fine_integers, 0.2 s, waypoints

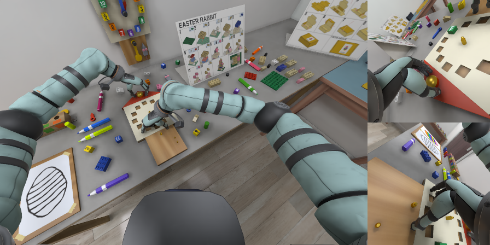R 430 120 785, 1 1 -100, -18 98 0, 62, tips 13 -12 102, 13 89 104, 5 37 62. L 619 211 792, -4 -1 -100, -31 95 0, 42, tips 13 -12 105, 20 -66 105, 6 -67 105. Base. Head 0 45. Camera 203 1 1238, 50 0 -87, 0 -100 0
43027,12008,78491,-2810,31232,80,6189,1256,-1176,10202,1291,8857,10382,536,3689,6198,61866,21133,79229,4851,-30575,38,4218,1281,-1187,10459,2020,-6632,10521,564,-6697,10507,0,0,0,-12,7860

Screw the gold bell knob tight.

43062,11832,77420,-2840,31253,25,4711,1335,-555,10388,1465,7430,10684,536,3615,6246,62046,21120,79161,11239,-28943,374,4230,1275,-1215,10457,2024,-6637,10518,564,-6696,10579,-3,2,3,-31,7864
